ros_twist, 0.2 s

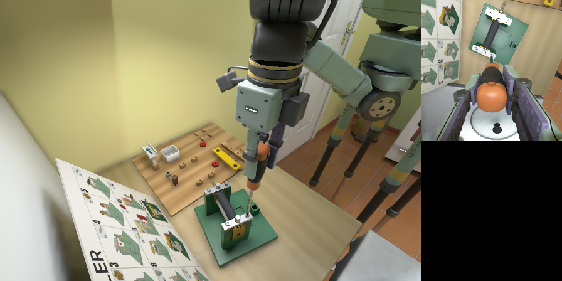R 747 200 286, 0 0 -100, -86 -51 0, 31. Base. Camera 895 415 532, -22 -75 -62, -96 29 -1

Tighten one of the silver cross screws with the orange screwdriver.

twist: {linear: {x: -0.003, y: -0.006, z: 0.000}, angular: {x: -0.04, y: -0.02, z: -1.93}}
gripper: {position: 0.000}
cmd_vel: {linear: {x: 0.000, y: 0.000}, angular: {z: 0.00}}
